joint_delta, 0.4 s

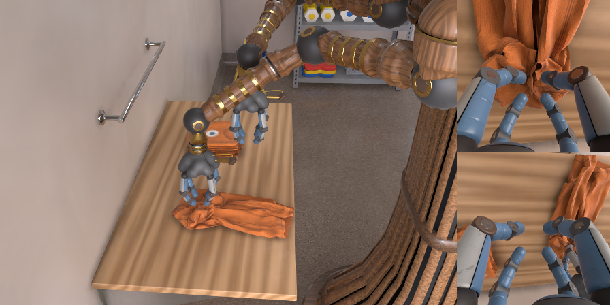R joints 61 85 -111 129 75 -70 26, 503 -214 196, 0 14 -99, 72 68 9, 50, tips 0 -35 179, 35 0 179, 0 35 179, -35 0 179. L joints -64 82 119 80 -93 -58 -62, 663 -39 65, 1 10 -99, -70 71 7, 40, tips 0 30 179, 30 0 178, 0 -30 179, -30 0 179. Torso joints 457. Base. Camera 471 1145 1080, 6 -82 -57, -100 -6 -3

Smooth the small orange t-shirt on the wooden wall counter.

R499505500501503503501500t500500500i500500500m500500500r500500500 L500532490518475486497499t500500500i501500500m500500500r500500500 T498 B500500500
